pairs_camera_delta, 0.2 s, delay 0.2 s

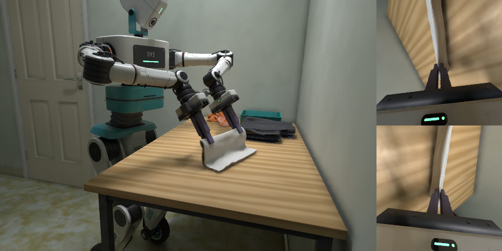R 74 58 899, 43 89 -19, 63 -44 -64, 7. L 212 25 1056, 42 89 -19, -63 44 64, 7. Base. Camera 1120, 2 -98 -22

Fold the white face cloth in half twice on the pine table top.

R: position x=-15 y=+16 z=+17 rotation rx=-2.8 ry=+0.7 rz=-3.3 grip=+1 | L: position x=-15 y=+16 z=+17 rotation rx=-2.9 ry=+0.7 rz=-3.5 grip=+1 | base forward=+0 left=+0 turn_left=+0.0
